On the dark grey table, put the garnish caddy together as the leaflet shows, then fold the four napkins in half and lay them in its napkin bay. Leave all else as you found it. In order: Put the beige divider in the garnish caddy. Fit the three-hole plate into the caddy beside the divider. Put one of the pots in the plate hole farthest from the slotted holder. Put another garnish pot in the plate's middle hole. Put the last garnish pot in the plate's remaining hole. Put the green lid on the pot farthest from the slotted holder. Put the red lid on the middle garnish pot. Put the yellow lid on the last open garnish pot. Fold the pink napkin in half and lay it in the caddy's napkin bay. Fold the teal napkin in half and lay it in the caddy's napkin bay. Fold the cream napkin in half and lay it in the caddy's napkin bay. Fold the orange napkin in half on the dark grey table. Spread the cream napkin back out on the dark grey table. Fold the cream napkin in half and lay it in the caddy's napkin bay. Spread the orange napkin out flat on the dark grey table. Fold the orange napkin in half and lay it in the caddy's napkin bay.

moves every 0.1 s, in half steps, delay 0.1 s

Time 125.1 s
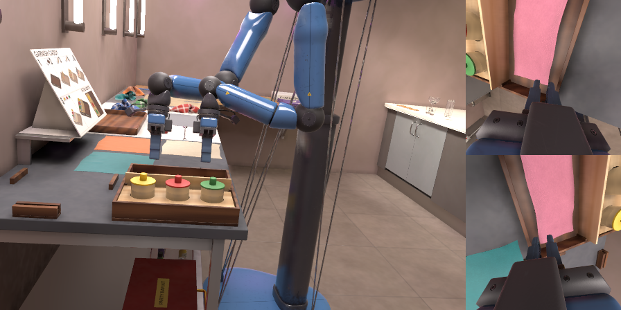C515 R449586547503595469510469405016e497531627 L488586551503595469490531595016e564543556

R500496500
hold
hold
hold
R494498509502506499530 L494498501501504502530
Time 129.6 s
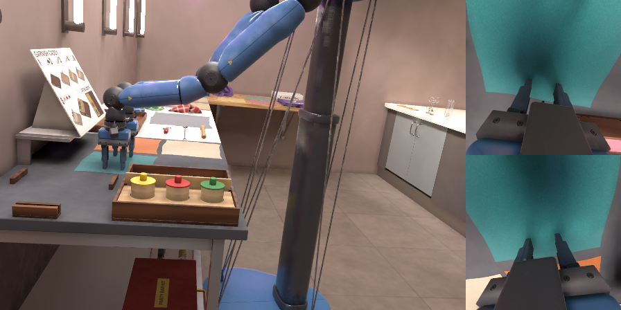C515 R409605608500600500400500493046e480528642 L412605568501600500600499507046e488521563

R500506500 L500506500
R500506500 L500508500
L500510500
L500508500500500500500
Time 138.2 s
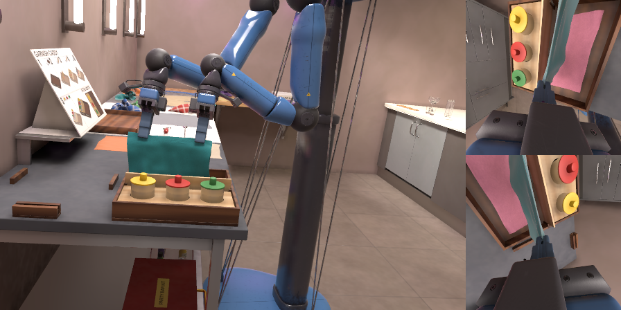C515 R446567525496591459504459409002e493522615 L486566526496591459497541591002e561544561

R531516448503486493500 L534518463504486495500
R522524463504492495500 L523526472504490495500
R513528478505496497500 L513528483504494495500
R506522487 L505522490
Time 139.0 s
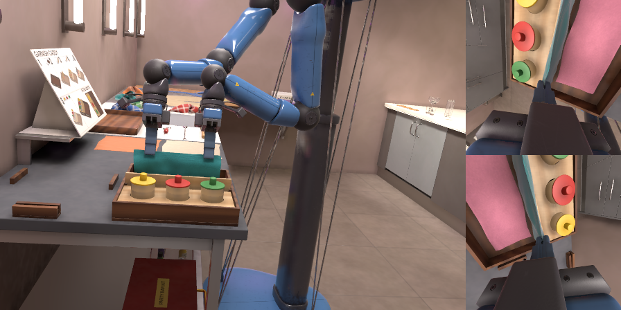C515 R451575514504593463509463408002e491511604 L492575518504593463490537592002e562544563

hold
hold
L500498500
hold
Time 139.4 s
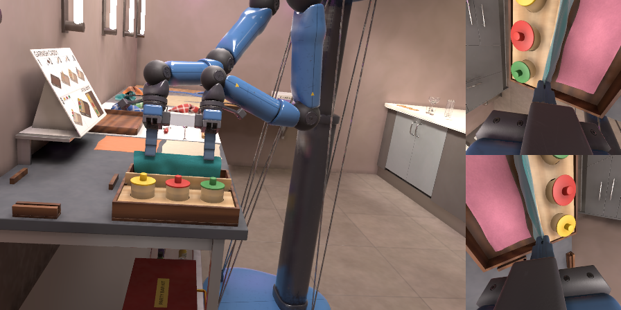C515 R452575514503593463509462408002e491511604 L492575518504593463491537592002e562544563

hold
hold
hold
R499500505 L499502505
R500504512 L498504513
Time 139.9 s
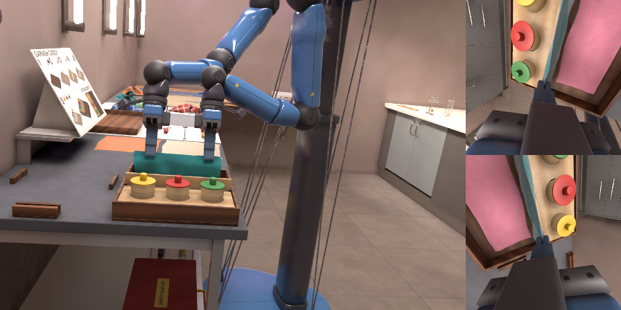C515 R451575514503593463509462408002e491512605 L492575518504593463490537592002e562544563

R500508519 L498506520
R497512523502498499500 L498510524
R496518528 L499518529
R496524528503500501500 L497526530503500501500
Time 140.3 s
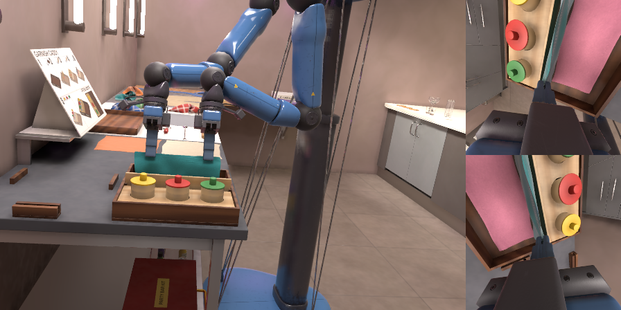C515 R451577519504593463510463408002e491516608 L491577523504593463490537592002e564543562

R498528527 L499528529
R498526527 L498528527503500501500
R496528528503500501500 L496528528503500501500
R496528528 L496528528503500501500
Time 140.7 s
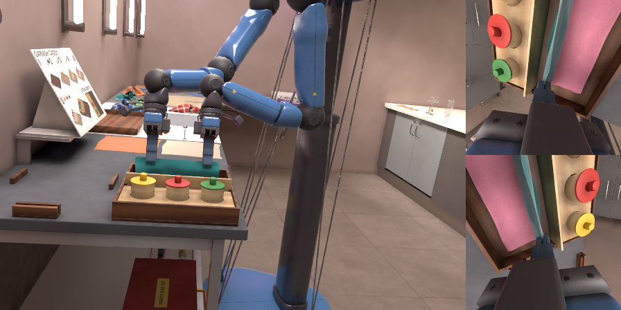C515 R450584525504593465510464407002e492520612 L491584529504593464490536593002e566543561

R498528527 L498528527503500501500
R498528527502500499500 L499528529503500501500
R497528530503500501500 L499528529504500500500
R497528530503500501500 L496526528
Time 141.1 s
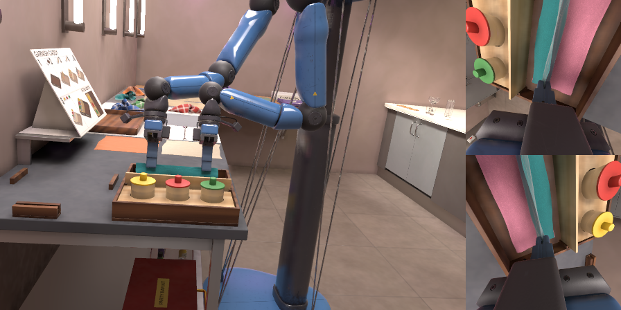C515 R450590531504594466510466407002e493523616 L490590536504594466490534593002e567543560

R496528528503500501500 L496526528503500501500
R498528527 L498528527
R497526525503500501500 L498526527503500501500
R497522525 L498522524
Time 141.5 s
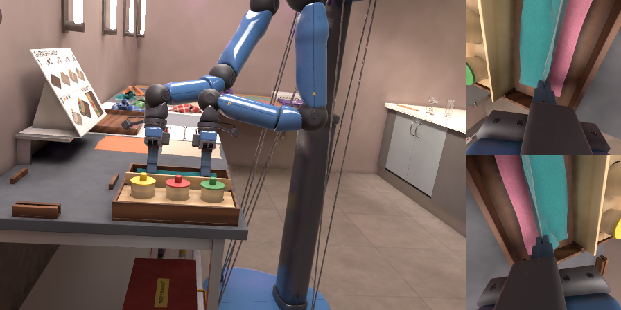C515 R449596538503595468510468406002e494526620 L489596542504594467490533594002e567543558

R498518520503500501500 L498518520503500501500
R499514514 L499514514
R499510510 L499510510503500501500
R500508507 L500508507
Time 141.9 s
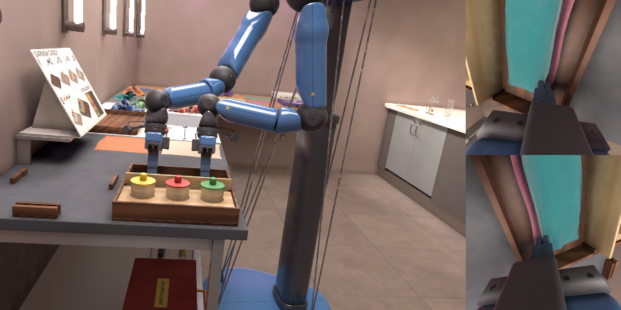C515 R449600542503595469510469405002e494527622 L489600546503595469490531594002e567543557

hold
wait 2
R500498500500500500514 L500498500500500500514
hold
hold
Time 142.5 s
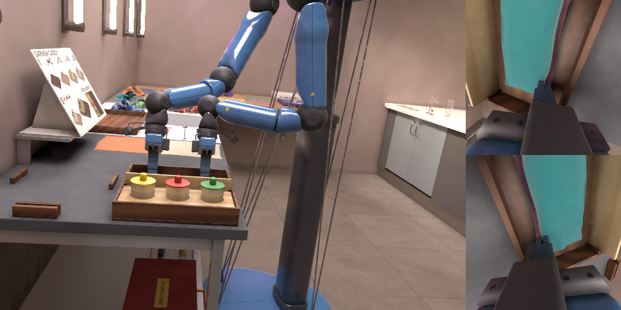C515 R449601542503595469510469405002e494527622 L489601546503595469490531595002e567543557

hold
hold
hold
hold
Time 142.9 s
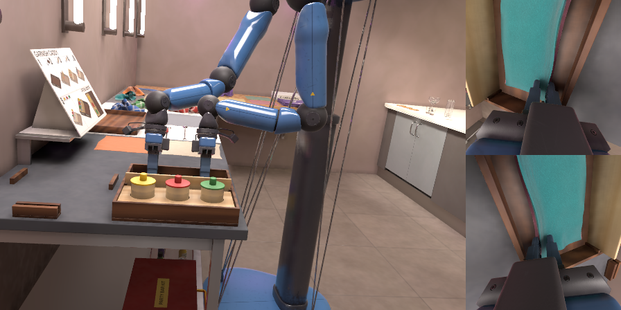C515 R449601542503595469510469405016e494527622 L489601546503595469490531595016e567543557

hold
R499496503 L499496503
R500490504 L500490504
R501480509 L501480509
R499470510 L500470512
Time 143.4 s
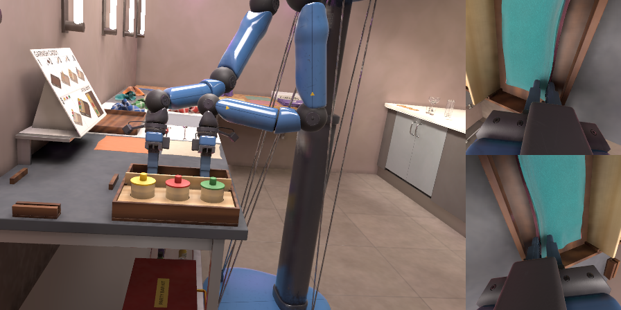C515 R449598543503595469510469405016e495528623 L489598547503595469490531595016e567543557

R498460513 L498460513
R499452514 L498452513
R498454513 L497454511
R498464508 L499464510
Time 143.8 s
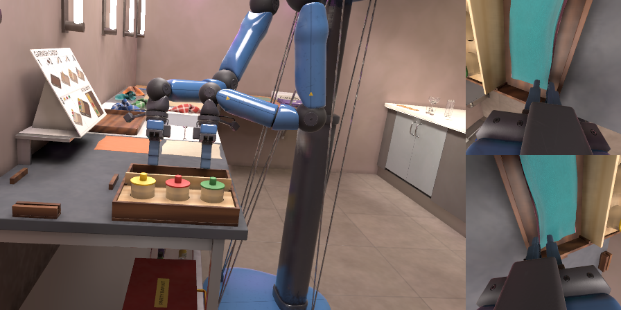C515 R448589546503595469510469405016e497531626 L488589550503595470490531595016e565543556

R499474505 L500474507
R499482503 L499482503
R501492502 L500490500
hold
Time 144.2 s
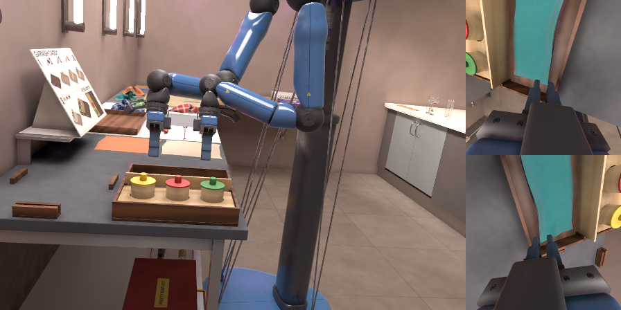C515 R448585547503595469510469405016e497531627 L488584551503595470490531595016e564543556

hold
hold
B500497495
R500498500 B500491482
B500482465
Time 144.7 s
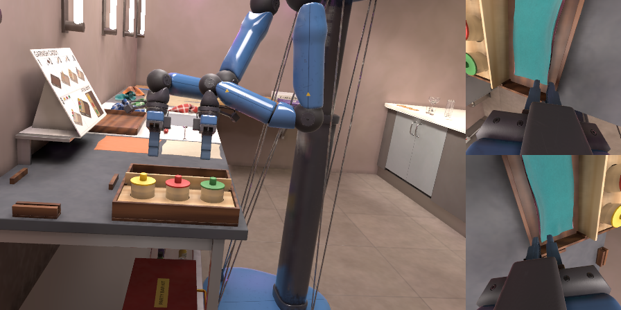C515 R446585551502595470508470405016e497531630 L487585554502595470493530595016e562543558

B500475451
L497498511 B500471443
B500471442
B501475448
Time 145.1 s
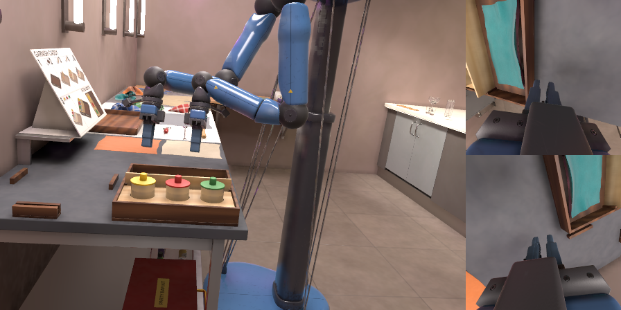C515 R435585583497595469492469405016e498531652 L475584580497595469508531595016e551543570

B500482461
B500491479
hold
hold
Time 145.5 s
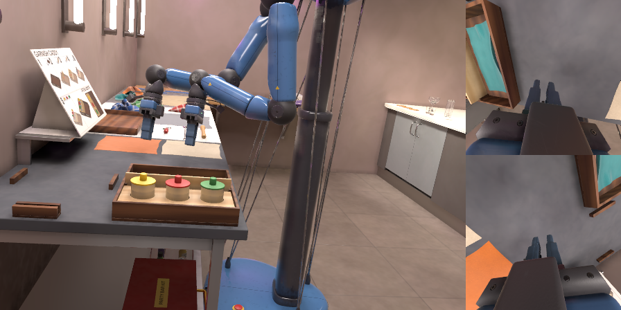C515 R432584597495595469485469406016e500531661 L472584591495595469515531594016e546543575

hold
hold
hold
hold
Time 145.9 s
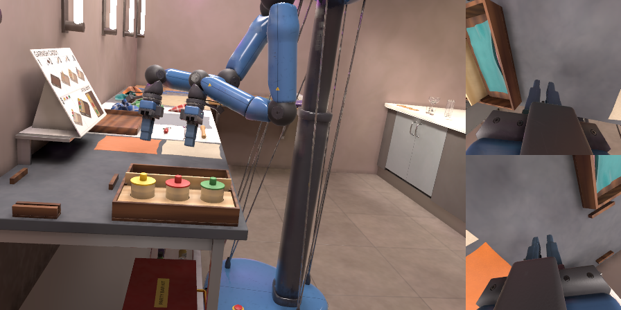C515 R432585596495595470485469406016e500531661 L471585590495595470515531594016e546543575

hold
hold
hold
R500500500500500500530 L500500500500500500530
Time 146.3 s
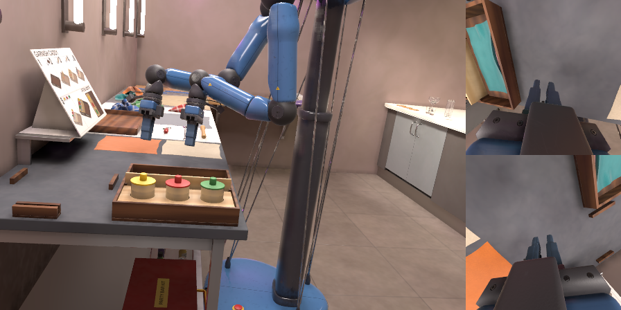C515 R432585596495595470485469406016e500531661 L472585590495595470515531594016e546543575

R501500513500506500500 L501500506500506500500
R505498527502512499500 L502500511502512499500
R509498541503518498500 L502498515504518500500
R511500552504524500500 L503498520504524500500
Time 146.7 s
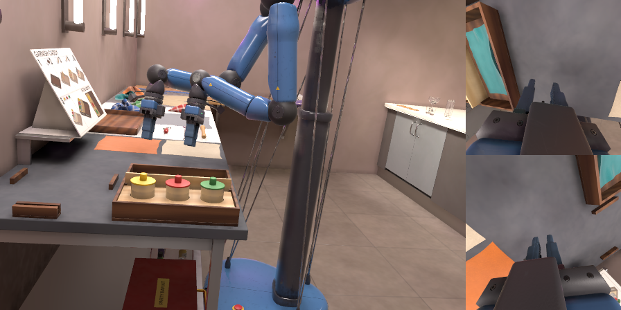C515 R433584602493596471477470407025e502533664 L472584592493596472523529593046e547543574

R514502562504530500500 L500500523504530500500
R517502569506534499500 L500500526505534497500
R519502573507534496500 L499500529505534497500
R519500573505534497500 L495500531506534499500
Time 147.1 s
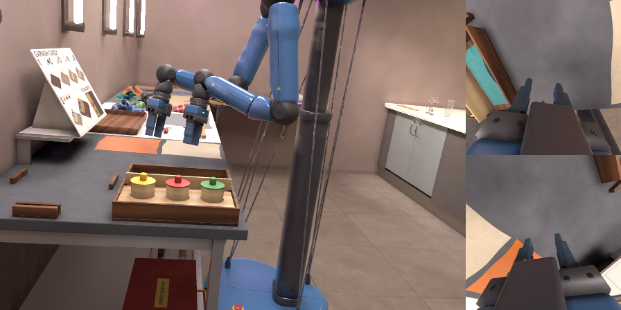C515 R436585617488597477454474415046e511539672 L472585598488597478546525585046e547543573

R522500571505534497500 L494500532505536497500
R524502570507534496500 L494500532505536497500
R527502570506536494500 L495500534505534497500
R528504572506536494500 L494502536504534495500
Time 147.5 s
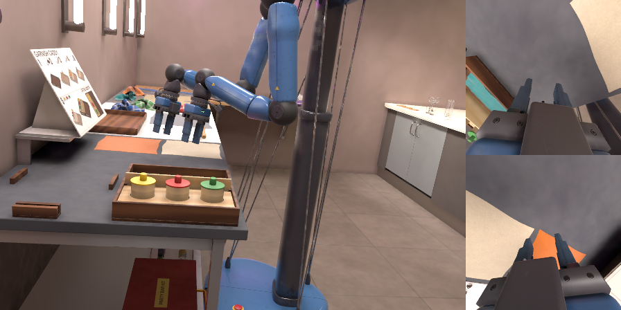C515 R442585633486598485432479430046e519542679 L470585605485598485568521570046e546543573

R529506571506534494500 L494504541506534494500
R531506575506534494500 L495506545506534494500
R535508577506534494500 L496508551505534492500
R539512579505534492500 L498510555505534492500
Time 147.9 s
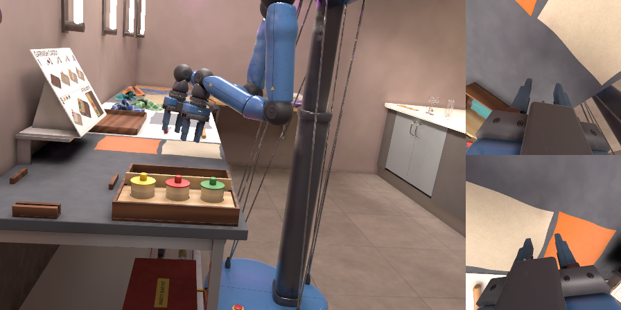C515 R449586649487599492415485450046e529544685 L469586615487599492585515550046e541544575

R540514581505532490500 L500512561506534491500
R543514582505532490500 L502514564505532490500
R543516582505532490500 L500516566503532489500
R545520581503532489500 L501518567503532489500
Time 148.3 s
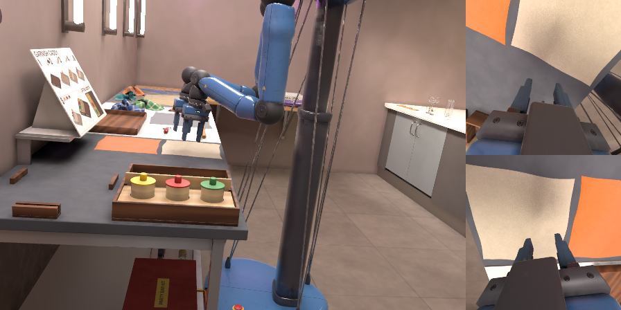C515 R458589668493600498404493473046e538545689 L469590629493600498596507527046e534545580

R543526574503530489500 L501524567504530491500
R537532564504528491500 L500532558502528492500
R524542539501518495500 L501542537501518495500
R510550517501506497500 L499546514
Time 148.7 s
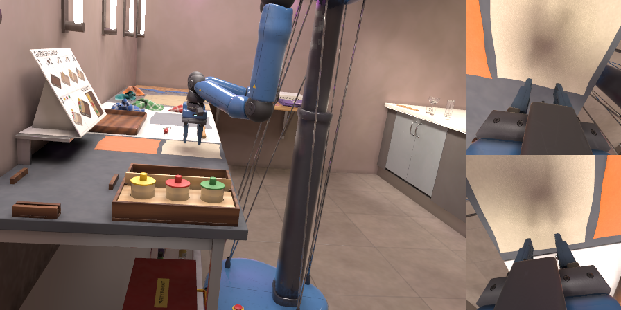C515 R466597681500600499400499492046e546545690 L470597642499600499600501507046e527545586

R502540503 L501538502502500499500
R500526500 L502528499
R500518500 L499520498
R500512500 L500512500
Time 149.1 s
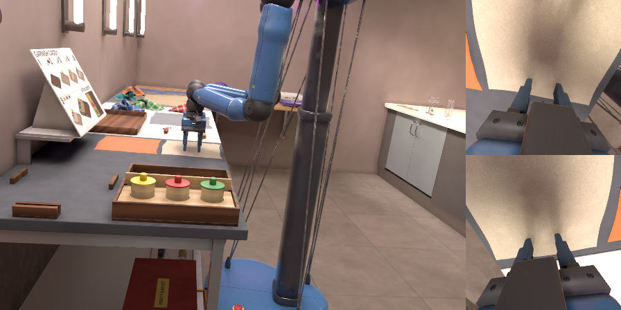C515 R467604682500600500400500492046e546544690 L470604642500600500600500507046e527545586

R500506500
L500502500
hold
hold
